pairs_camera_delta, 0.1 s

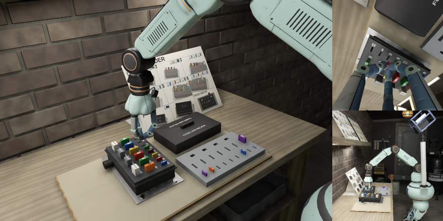R -79 80 862, 0 91 43, 55 36 -76, 0, tips 0 -9 145, 5 6 143, -5 6 143. Base. Camera 555, -6 -89 -44

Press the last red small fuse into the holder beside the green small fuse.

position x=+3 y=+10 z=+6 rotation rx=-0.3 ry=+0.2 rz=+0.5 grip=+29 thumb thumb_x=+0 thumb_y=+27 thumb_z=-19 index index_x=-27 index_y=-18 index_z=-27 middle middle_x=+28 middle_y=-18 middle_z=-27 | base forward=+0 left=+0 turn_left=+0.0
